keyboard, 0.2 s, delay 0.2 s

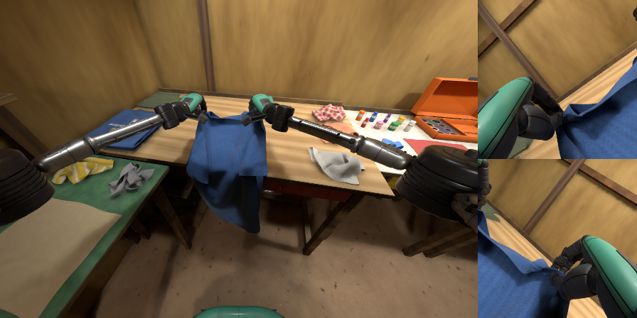R 57 309 612, -17 77 62, -21 -64 74, 0, tips 17 46 121, 20 61 126, 4 60 125, -13 54 121, -28 56 109. L -147 314 630, 16 77 62, -21 64 -74, 0, tips 15 -49 120, 17 -56 125, 3 -57 126, -13 -49 121, -28 -51 109. Base. Head 0 34. Camera 1282, 0 68 73, 100 0 0

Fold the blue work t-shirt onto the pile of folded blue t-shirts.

B 22 7 -0.6
